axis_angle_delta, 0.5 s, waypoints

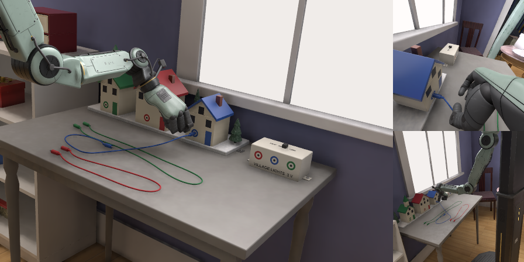R 699 52 854, 38 15 -91, 18 -98 -9, 10, tips 23 35 129, 23 77 130, 8 52 90, -13 49 79. Base. Camera -141 -1081 1347, 59 73 -33, 79 -60 9

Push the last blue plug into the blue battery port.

position: -16.6 9.6 -3.2; rotation: -0.11 0.06 -0.99 34.1; gripper: 1.1; thumb: 0.0 0.0 0.0; index: 0.0 0.0 0.0; middle: 0.0 0.0 0.0; ring: 0.0 0.0 0.0
